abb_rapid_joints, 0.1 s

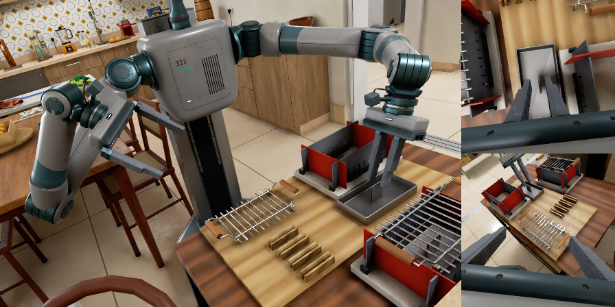R joints 28 48 10 142 -85 94 29, 451 -237 1011, 40 66 -63, 62 -70 -34, 128. L joints 79 39 -79 84 95 -79 -44, 690 188 841, 2 -34 -94, -100 -5 0, 28. Torso joints 615. Camera 1137 -343 1332, -82 31 -48, 45 87 -20
T_ROB_R: MoveAbsJ [27.9,48.3,10.0,141.9,-85.1,94.0,28.8], vmax, fine, tool0;
T_ROB_R: g_MoveTo 128.0;
T_ROB_L: MoveAbsJ [79.5,39.3,-79.1,84.2,95.1,-78.7,-44.5], vmax, fine, tool0;
T_ROB_L: g_MoveTo 27.6;
Set_torso [614.9];

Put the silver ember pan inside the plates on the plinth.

T_ROB_L: MoveAbsJ [77.0,38.9,-79.4,83.8,93.5,-76.6,-45.0], vmax, fine, tool0;
